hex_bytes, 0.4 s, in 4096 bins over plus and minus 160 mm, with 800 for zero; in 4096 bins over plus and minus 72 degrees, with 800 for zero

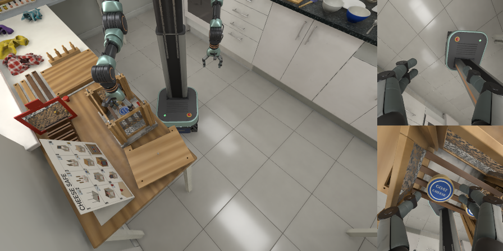R -349 756 555, 1 100 1, -93 0 36, 75, tips 0 -47 146, 12 45 147, -12 45 147. L 149 904 1033, 0 100 0, -100 0 -1, 90, tips 0 54 145, 12 -53 147, -12 -53 147. Base. Camera 1734, -2 86 51, 100 2 0

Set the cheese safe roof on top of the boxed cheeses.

7FF7F66C68008008004988007AA800800861800800862800800800800800800800493800800800800800800800800800800800800
